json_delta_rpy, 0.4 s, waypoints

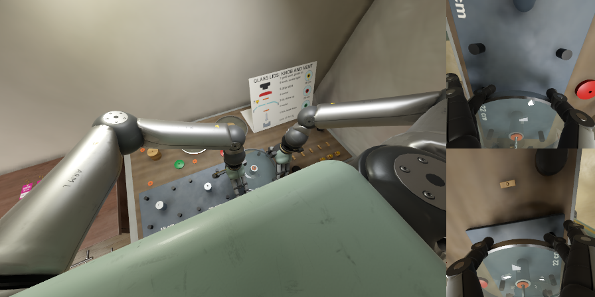R 304 -374 61, 1 8 -100, -99 11 0, 87, tips 0 -57 145, 23 78 145, 0 48 147, -23 87 140. L 323 -172 59, 0 -8 -100, 100 -3 0, 88, tips 0 55 145, 23 -100 132, 0 -51 147, -23 -98 133. Base. Camera 115 -29 733, 47 -19 -86, -38 -92 0

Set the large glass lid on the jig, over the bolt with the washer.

{"right": {"position": {"x": 0.7, "y": 8.2, "z": -6.0}, "rotation": {"roll": 0.6, "pitch": -0.1, "yaw": 1.6}, "grip": 0.57, "thumb": {"thumb_x": 0.0, "thumb_y": 11.5, "thumb_z": 0.4}, "index": {"index_x": 0.0, "index_y": 0.2, "index_z": 0.2}, "middle": {"middle_x": 0.0, "middle_y": -7.6, "middle_z": 0.1}, "ring": {"ring_x": 0.0, "ring_y": -6.0, "ring_z": 3.3}}, "left": {"position": {"x": -1.9, "y": -7.7, "z": -5.4}, "rotation": {"roll": -0.2, "pitch": 0.1, "yaw": -0.7}, "thumb": {"thumb_x": 0.0, "thumb_y": -0.5, "thumb_z": 0.1}, "index": {"index_x": 0.0, "index_y": 0.5, "index_z": 0.1}, "middle": {"middle_x": 0.0, "middle_y": -0.2, "middle_z": -0.1}, "ring": {"ring_x": 0.0, "ring_y": -2.8, "ring_z": -2.7}}, "base": {"forward": -0.1, "left": -0.4, "turn_left": 0.0}}
